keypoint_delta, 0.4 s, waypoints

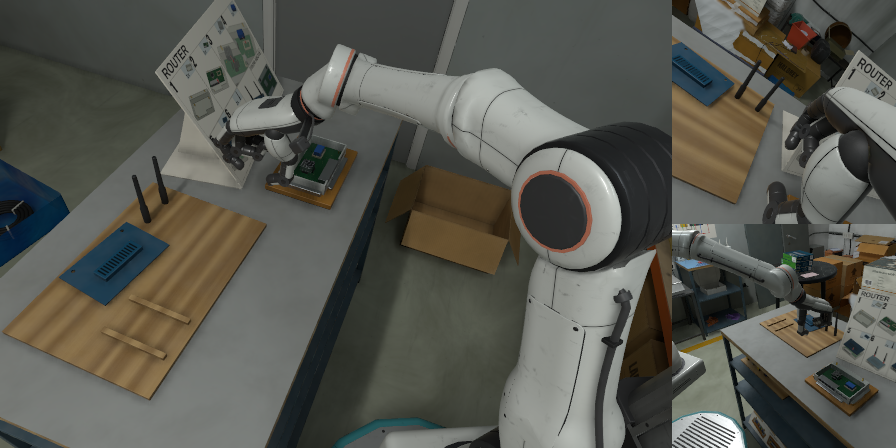R -93 595 645, -7 100 4, -91 -8 41, 29, tips 22 31 159, 24 101 157, 2 61 105, -16 57 94, -31 56 84. Camera 726, 8 74 67, 99 -11 0

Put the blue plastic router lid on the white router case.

R411500445501498497510501496t501503498i500498498m501501500r500500499l501500500
